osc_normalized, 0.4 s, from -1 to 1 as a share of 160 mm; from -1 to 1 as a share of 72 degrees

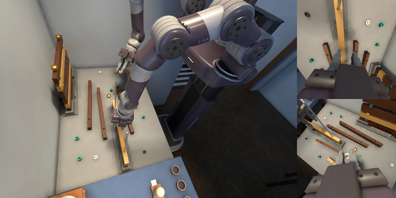R 413 -154 968, 51 42 -75, 64 -77 0, 18. L 480 158 871, 17 -2 -99, 96 -22 17, 35. Base. Camera 553 482 1522, -33 -55 -76, -93 31 19

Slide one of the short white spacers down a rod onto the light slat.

[0.000, 0.000, 0.000, 0.000, 0.000, 0.000, 0.74, 0.023, 0.095, 0.038, 0.156, -0.056, -0.117, 0.26, 0.000, 0.000, 0.000]
